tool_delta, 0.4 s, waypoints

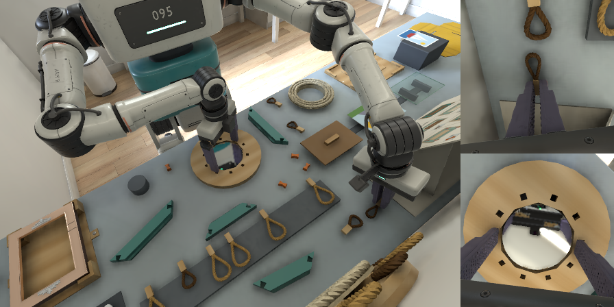R -85 591 454, 1 100 0, 47 0 88, 118. L 316 599 272, 25 97 -2, -62 18 76, 8. Base. Camera 1420, -9 79 60, 99 11 0

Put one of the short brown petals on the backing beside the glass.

R490475451501499506447 L506513443497499492499 B500500500
